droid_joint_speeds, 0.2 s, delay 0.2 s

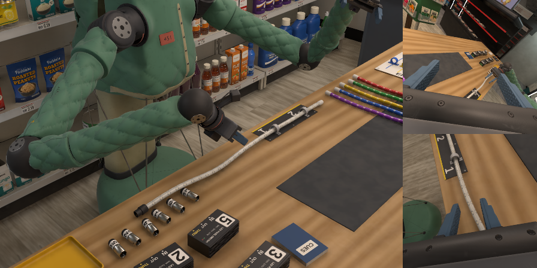R joints 33 67 -18 117 -75 77 -35, 668 -362 65, 20 67 -72, 96 -29 0, 38. L joints 53 31 -15 111 -91 67 9, 786 143 308, 40 -90 -16, -82 -43 37, 110. Torso joints 445. Camera 1272 -1365 828, -49 68 -54, 81 59 0

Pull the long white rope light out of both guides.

[-0.10, -0.01, -0.03, 0.00, -0.06, -0.08, -0.05, 0.65, 0.00, 0.00, 0.00, 0.00, 0.00, 0.00, 0.00, 0.00, 0.000]
